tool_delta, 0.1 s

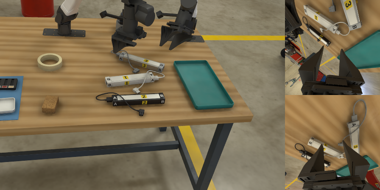R -15 709 1183, 2 100 -4, 44 3 90, 60. L 174 671 1173, -24 82 -51, 80 47 37, 51. Camera 815, 7 62 78, 99 -12 0

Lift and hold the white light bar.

R470470508503498459500 L478484505523484484493
